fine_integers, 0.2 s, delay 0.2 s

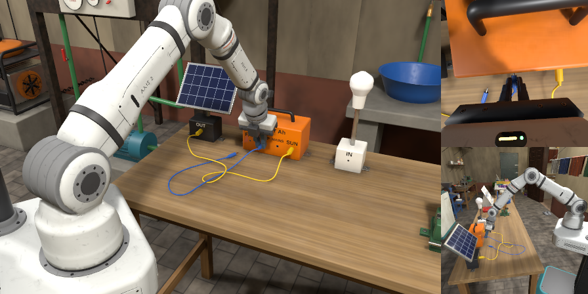R 667 328 50, 28 20 -94, 58 -81 -1, 11. Base. Camera 26 -651 675, 40 78 -48, 89 -46 -2
66691,32839,4991,-28479,-9095,-4992,1057,0,0,0

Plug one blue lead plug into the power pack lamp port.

67821,33647,4975,-28452,-9098,-5067,0,-7,0,-3
